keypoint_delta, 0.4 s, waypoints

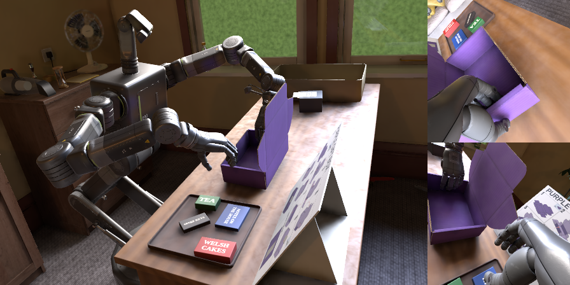R -43 496 894, 11 97 22, 95 -17 27, 47, tips 15 16 125, 21 77 126, 4 78 125, -12 78 122, -28 80 109. L 132 601 1229, 9 99 14, 51 -17 84, 11, tips 17 -33 124, 26 -60 126, 5 -58 125, -12 -56 120, -27 -54 109. Base. Camera 1446, -5 43 90, 99 12 0

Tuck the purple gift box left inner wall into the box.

R499499501505500500496501498t500500500i500500500m501500500l500500500 L511460522493504501482501461t498509500i496490500m499488500r500485501l500484501 B500500500
